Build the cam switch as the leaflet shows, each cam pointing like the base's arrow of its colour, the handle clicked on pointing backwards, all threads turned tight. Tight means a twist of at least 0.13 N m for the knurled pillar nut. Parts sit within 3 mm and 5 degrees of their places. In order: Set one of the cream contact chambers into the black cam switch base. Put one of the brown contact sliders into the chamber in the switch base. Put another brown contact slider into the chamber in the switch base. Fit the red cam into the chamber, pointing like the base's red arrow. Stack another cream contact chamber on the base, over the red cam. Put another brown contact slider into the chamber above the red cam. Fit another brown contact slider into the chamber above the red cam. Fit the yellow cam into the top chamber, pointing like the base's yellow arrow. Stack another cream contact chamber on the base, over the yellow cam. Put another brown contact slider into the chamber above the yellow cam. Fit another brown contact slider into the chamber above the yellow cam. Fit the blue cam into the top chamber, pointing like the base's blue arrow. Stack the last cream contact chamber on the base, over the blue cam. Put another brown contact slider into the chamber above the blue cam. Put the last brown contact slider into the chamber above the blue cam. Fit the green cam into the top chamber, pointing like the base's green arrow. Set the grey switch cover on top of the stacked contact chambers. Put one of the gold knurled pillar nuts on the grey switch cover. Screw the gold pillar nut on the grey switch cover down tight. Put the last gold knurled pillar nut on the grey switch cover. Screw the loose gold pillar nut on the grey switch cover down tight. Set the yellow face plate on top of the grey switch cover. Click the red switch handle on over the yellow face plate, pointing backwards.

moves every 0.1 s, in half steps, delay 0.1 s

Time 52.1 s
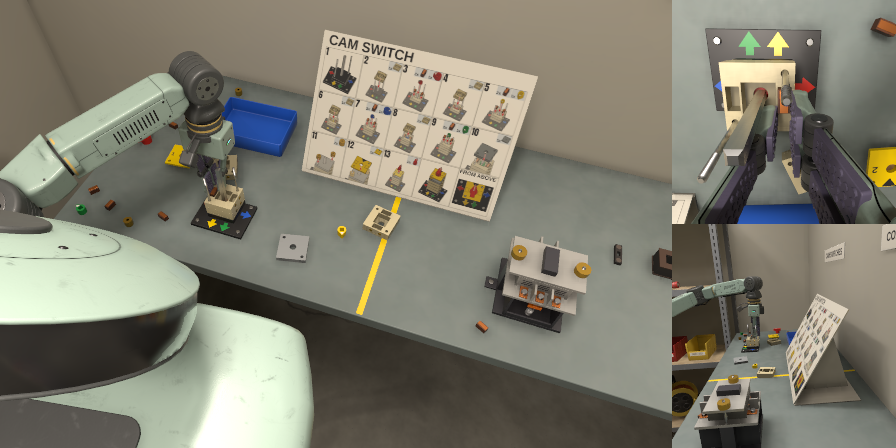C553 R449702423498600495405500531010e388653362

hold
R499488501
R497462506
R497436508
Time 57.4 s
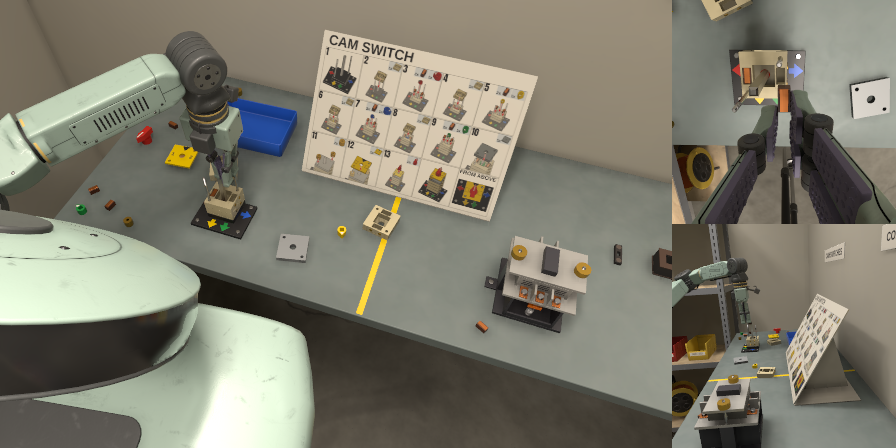C553 R458683412501600505595500469010e388633352

R497576506
R497560506
R497536503
hold
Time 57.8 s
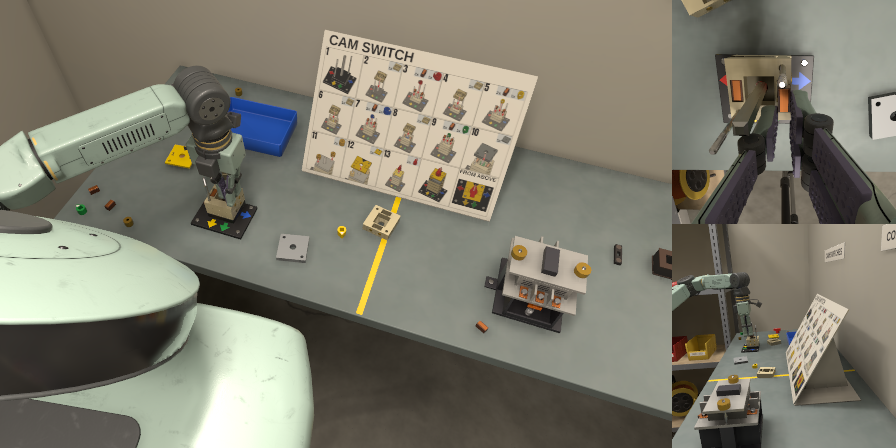C553 R457698413502600505595500469010e386640353

hold
hold
R499500501
R500504503
R500508503499498501500
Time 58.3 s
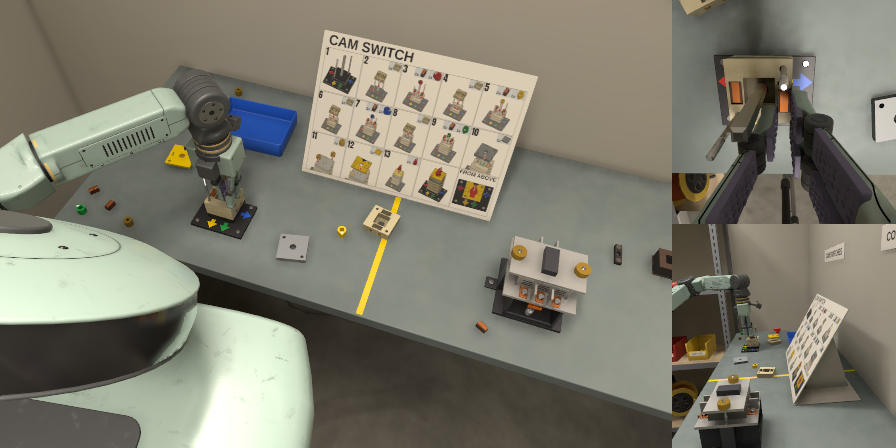C553 R457698413502600505595500469010e385641353

R500512503
R499512501
R500512500
R500510500
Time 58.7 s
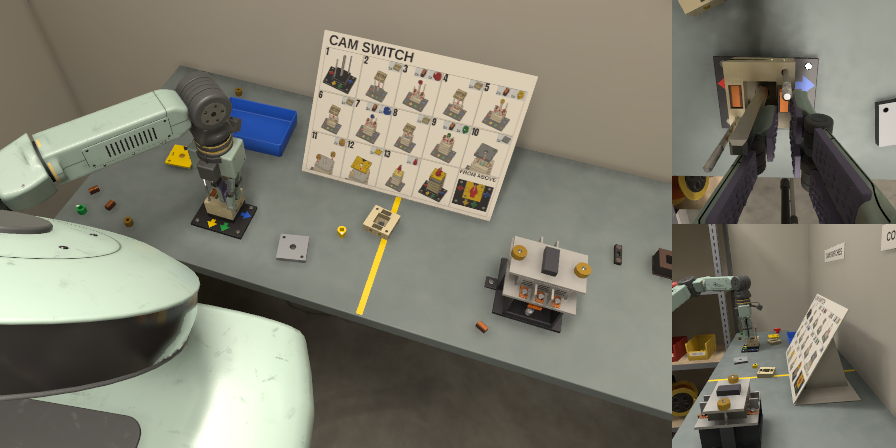C553 R457700414501600505595500470010e386641354

R500508500
hold
hold
hold
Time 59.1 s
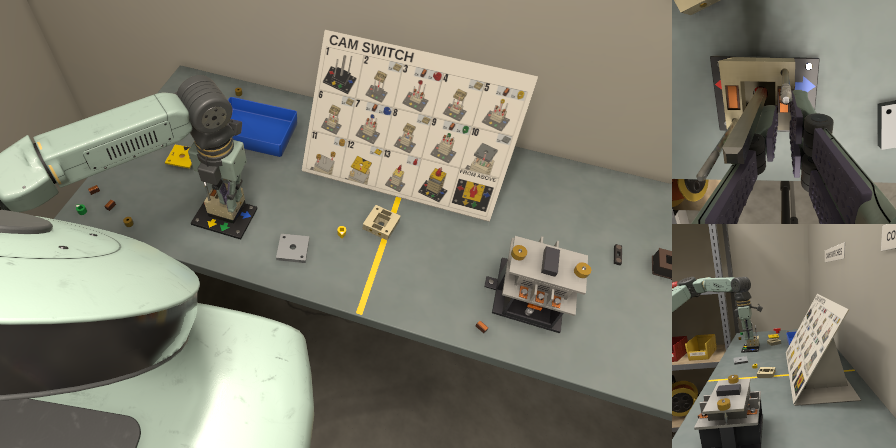C553 R457701413501600505595500470010e385642354

R500500500501500499505
hold
R500500500500500500500
hold
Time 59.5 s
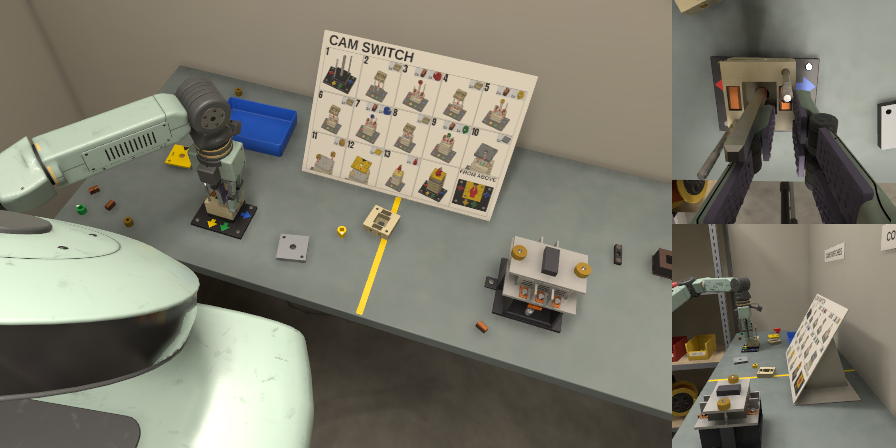C553 R457701413502600505595500470015e385642354

R501486499
R503458494
R503432492
R502418493
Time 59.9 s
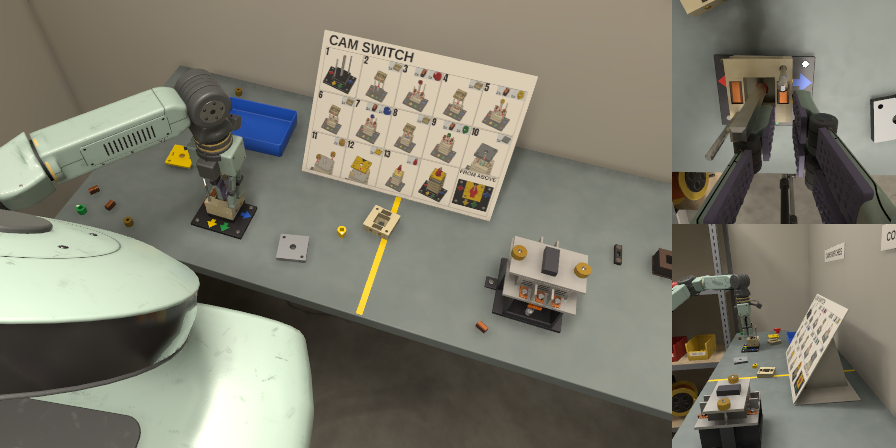C553 R457696413502600505595500470015e386640353

R503412497
R506408500
R531426496499502501515e524484524
R567458491499504501500e537502553
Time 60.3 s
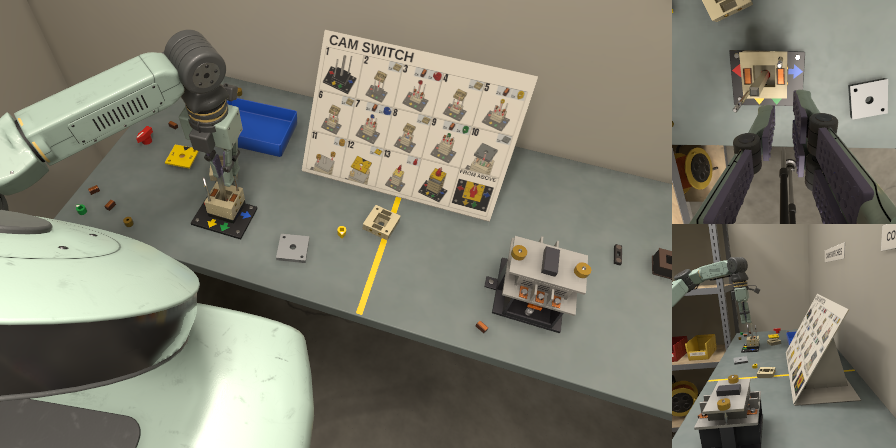C553 R458678412501600505595500470015e388633352

R594506488496506501500e546508566
R604544487496508501500
R601564487497508500500
R600572488497508500500e554532569
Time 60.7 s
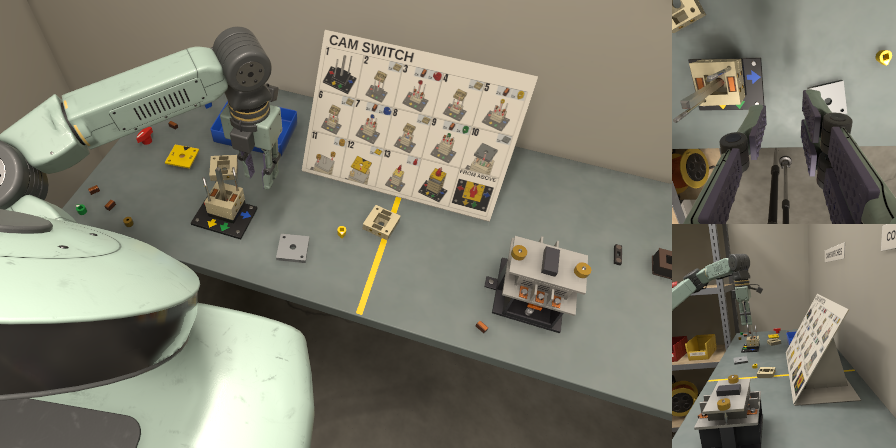C553 R477680410500600503594501465030e397633363

R600574491497508500500e560554578
R600574491497510500500e566550573
R600574491497508500500e572534562
R595572492499508501500e575526553
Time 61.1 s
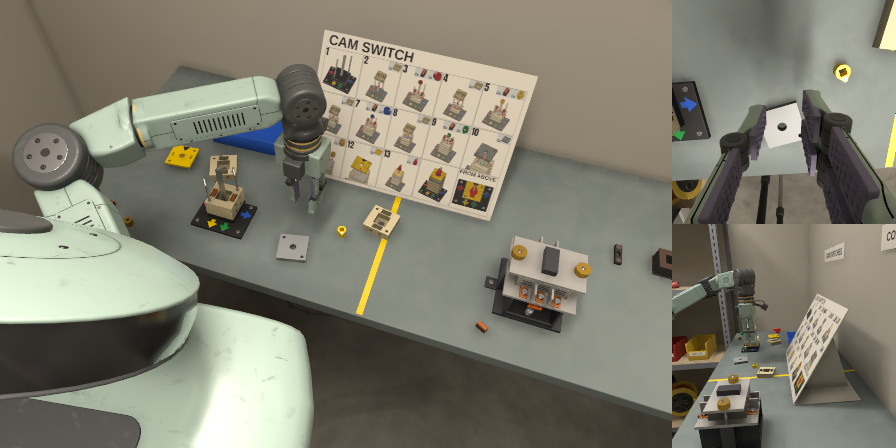C553 R497695408500600501591500459030e409641378

R580568493
R556558493
R533540495
R513518499
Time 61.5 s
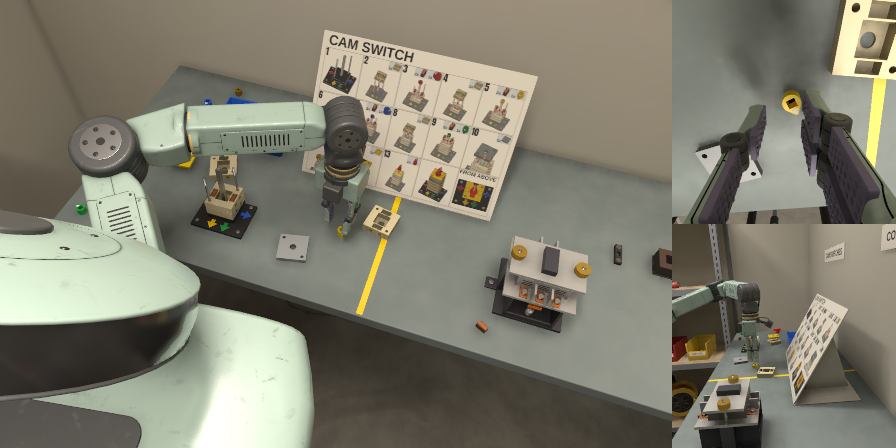C553 R512708406499600500590501457030e423646387

hold
hold
hold
hold
R500508500
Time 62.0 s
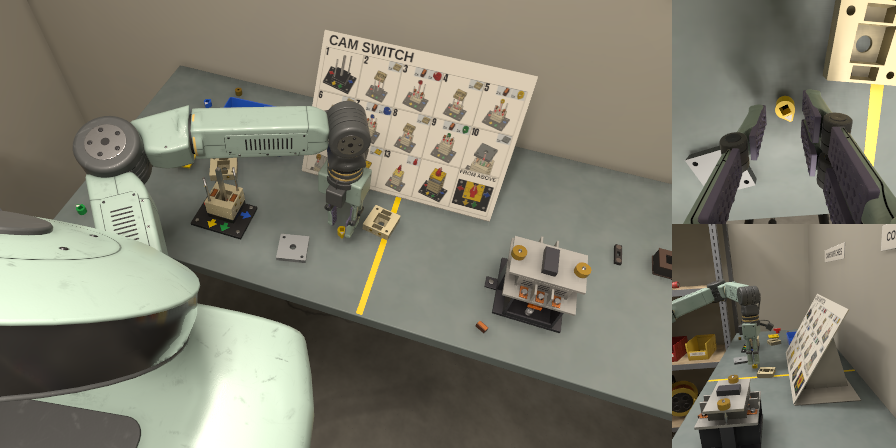C553 R513709406500600500590500457030e424647388

R500516500
R500520500
R500516500
R500512500
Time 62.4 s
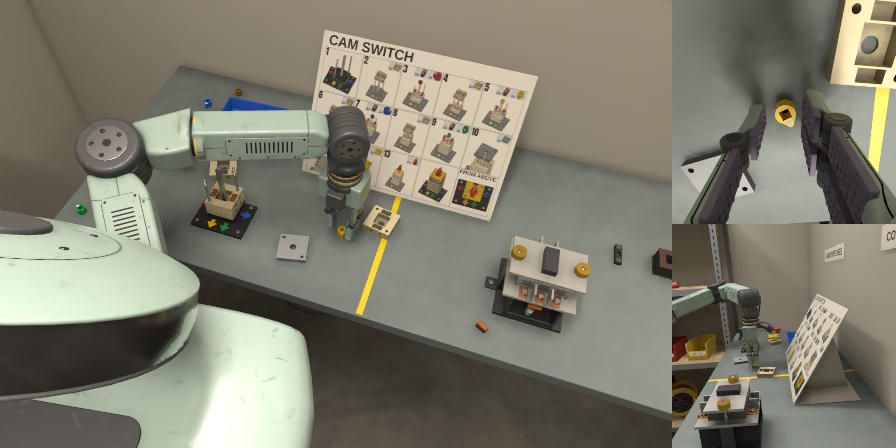C553 R513712406499600500590501457030e424648388

R501506499499500499484
hold
R500500500500500500500
hold
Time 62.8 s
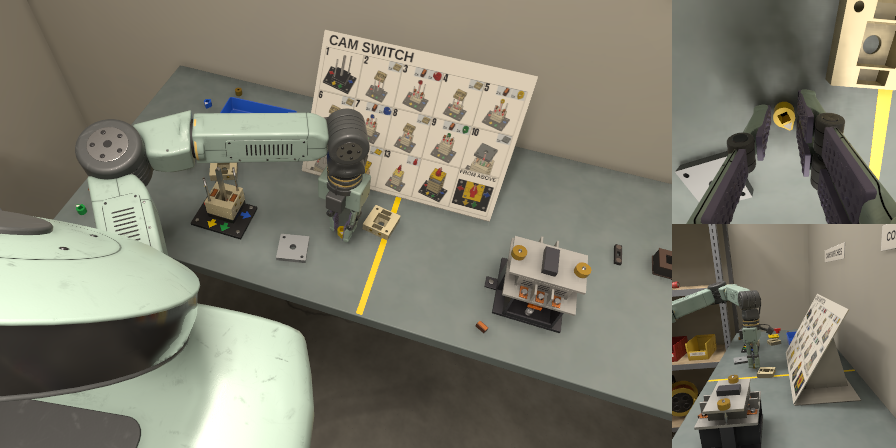C553 R513713406500600500590500457018e424649388

R499496501
R496470501
R486438502500502500500
R460414509500508500500
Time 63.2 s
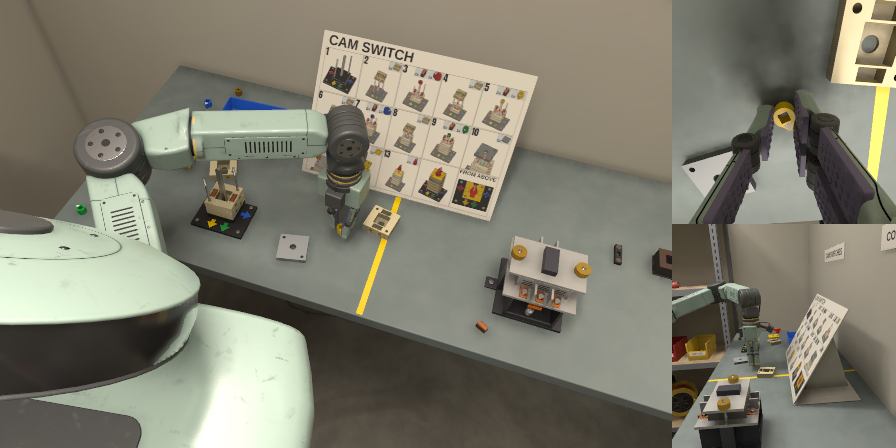C553 R512710406500600500590500457016e424648388

R430408515500514500500
R407418519500518500500
R391426523500520500500
R387436524499520501500
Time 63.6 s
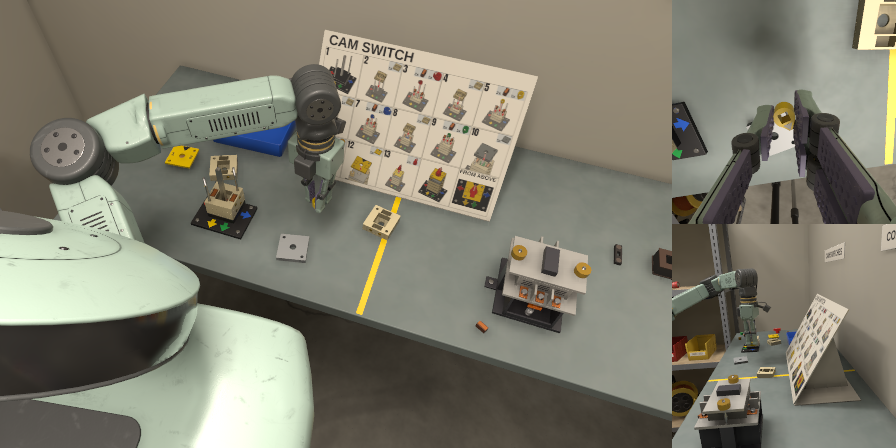C553 R497692409500600501585500448016e414641381

R385440525499520501500e434506454
R385442525499522501500e440506454
R385442525499522501500e447502453
R387450524500518503500e453478442
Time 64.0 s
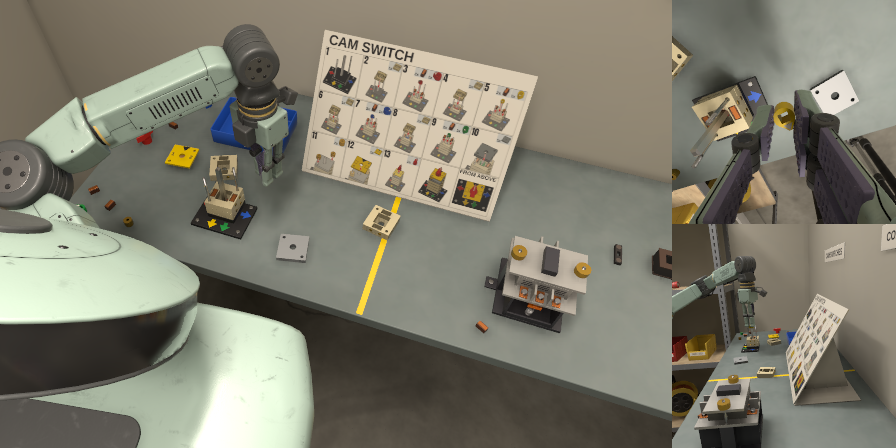C553 R474679414501600500577499436016e400641371

R390464524501516501500e458476441
R417498518e467494457
R453528510499504501500
R480530505
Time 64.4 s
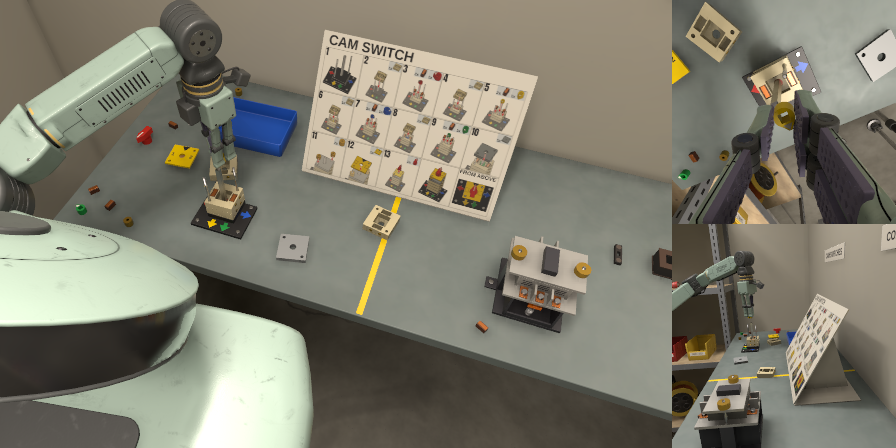C553 R454675418501600500571500429016e391639360

hold
hold
hold
R501510501
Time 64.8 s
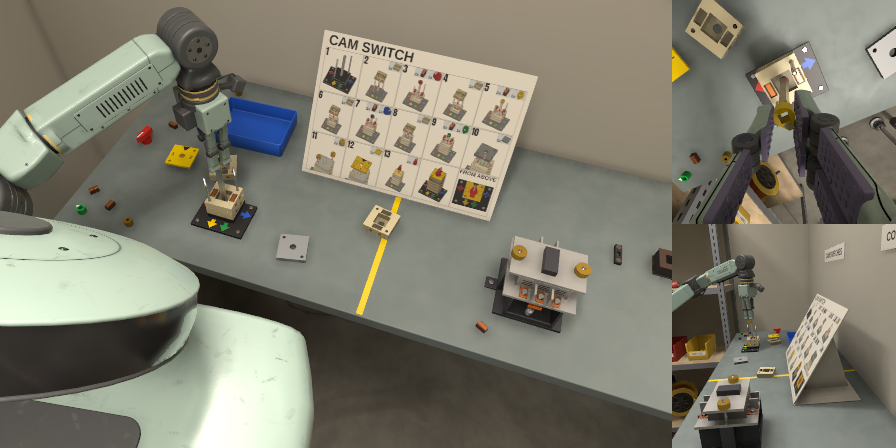C553 R453677418500600500570500429016e389641359

R501518501500498500500
R501524501
R501526501
R500534500
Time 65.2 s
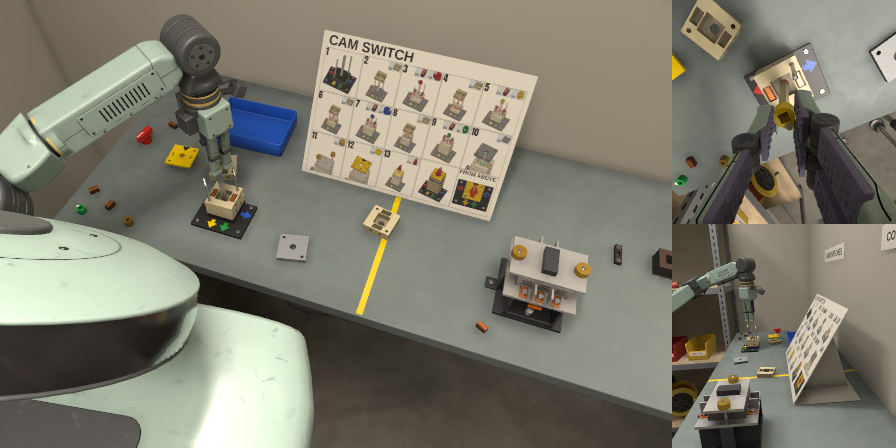C553 R453681419500600500571500429016e389642359

R500546500
R500560500
R500566500
R500562500
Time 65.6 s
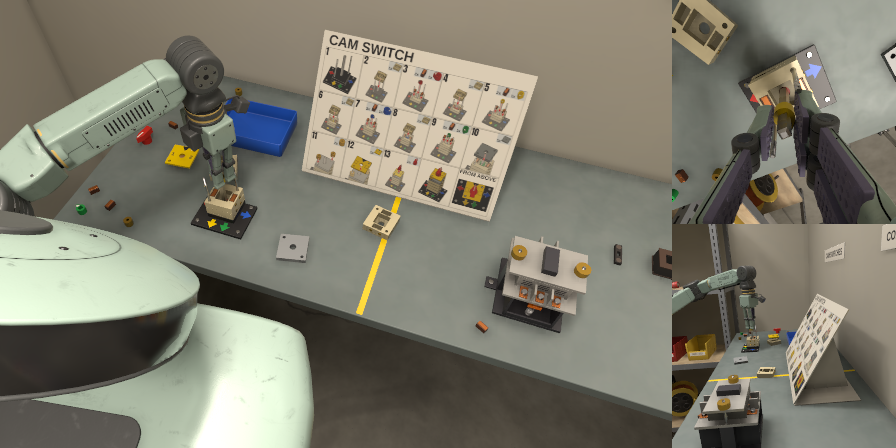C553 R453691419500600500571500429017e388646359

R499550501
R500534500
R500520500
R500508500
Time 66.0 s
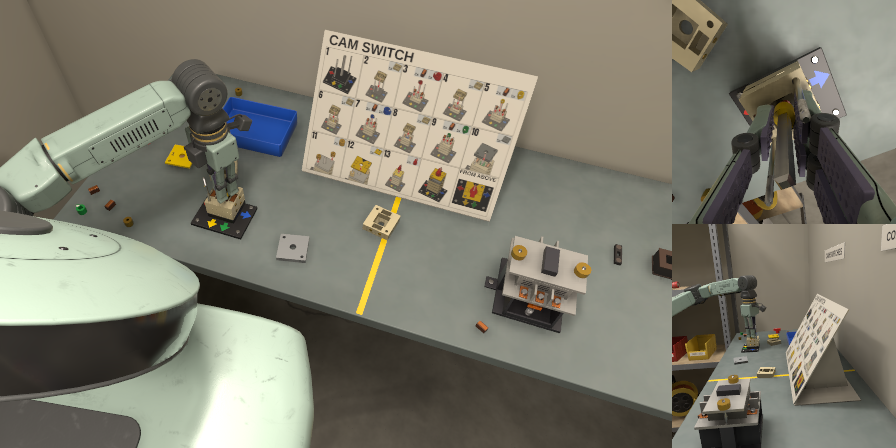C553 R453701419500600500571500429016e386651360

hold
hold
R500500500500500500506
hold
hold
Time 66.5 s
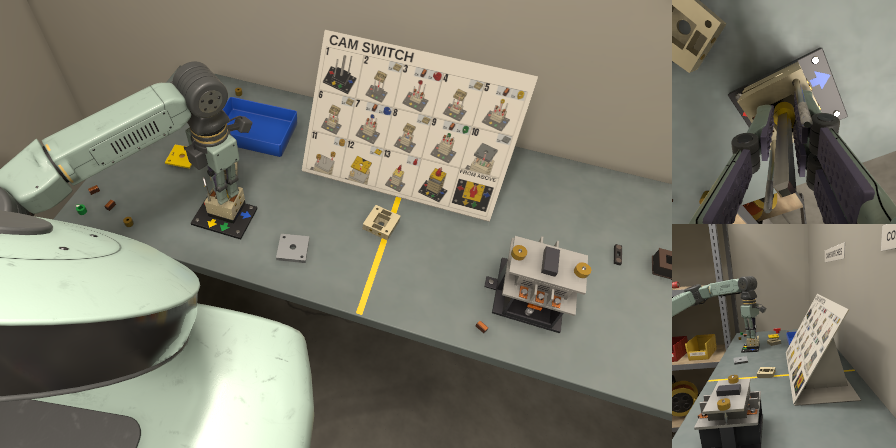C553 R453701419500600500571500429017e386652360

hold
R500484500
R500458500
R500430500
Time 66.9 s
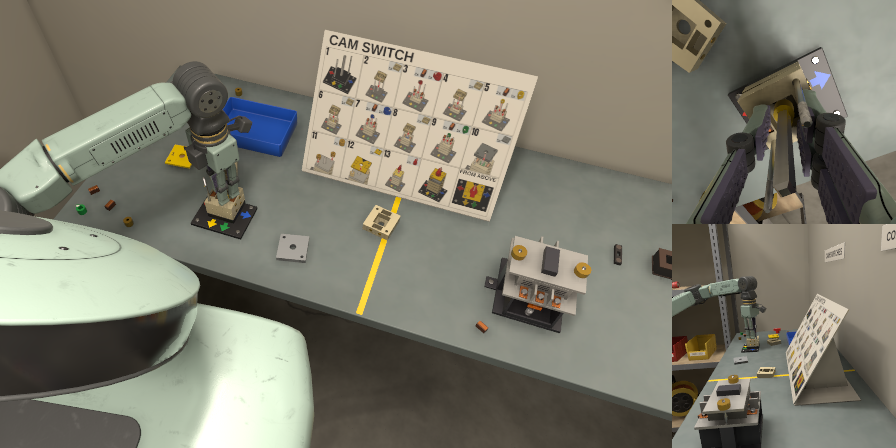C553 R453701419500600500571500430023e386652360

R500418500
R503410500
R506404500
R523408498500498500540
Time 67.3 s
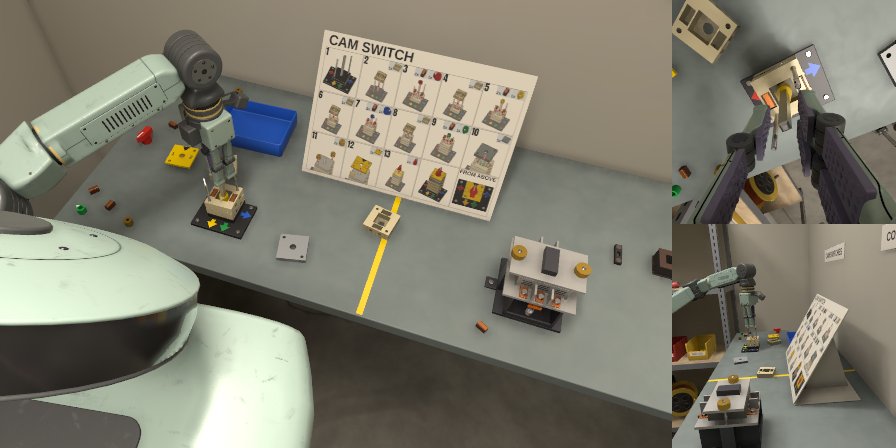C553 R453684419500600500571500430023e388644359

R553418496500496500540
R582454493500492500540
R602504491500490500540
R608544491500488500534
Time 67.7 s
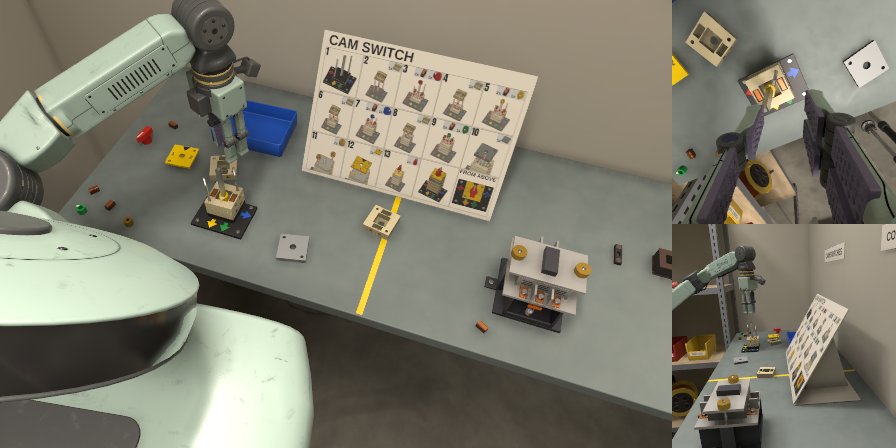C553 R463669418500600500573500432038e396634363

R611558492500488500500
R612562490500488500500
R608560489500488500500
R610562490501488499500
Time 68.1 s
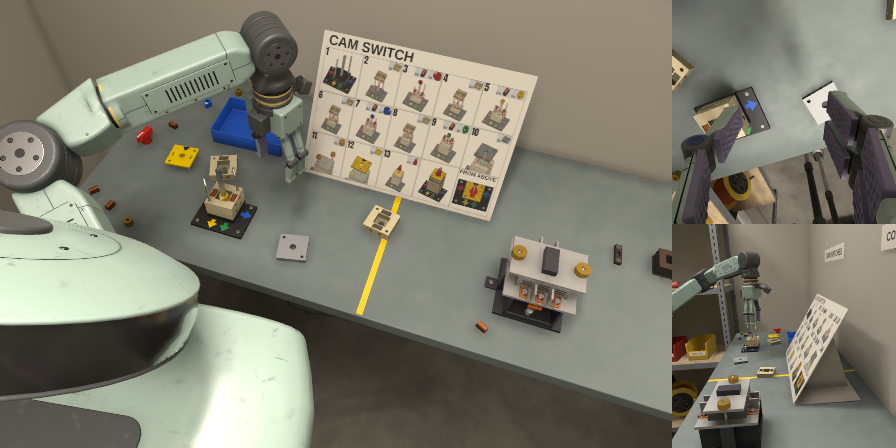C553 R485679416499600500578500438072e408633373

R610562490501488499500e572518550
R608560491501488499500e576542558
R608560491500488497500e581552557
R610564490500490497500e584546548
